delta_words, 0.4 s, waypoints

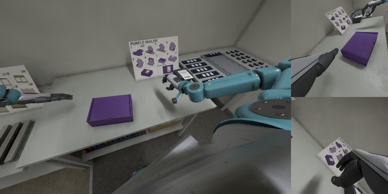R 132 425 458, -19 85 49, -37 -52 77, 29, tips 15 25 124, 21 69 125, 4 70 125. L -450 419 256, 24 94 -26, -35 -16 -92, 27, tips 55 -104 74, 26 -138 104, 4 -153 102. Base. Head -33 50. Camera 559, 0 77 64, 100 0 0

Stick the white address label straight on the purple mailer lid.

R right 144 up 1 away 64 tipaway 10 cw 5 tipleft 5 open 1t500500500i500500500m500500500 L right 0 open 2t501500501i500494493m500500500 B500500500
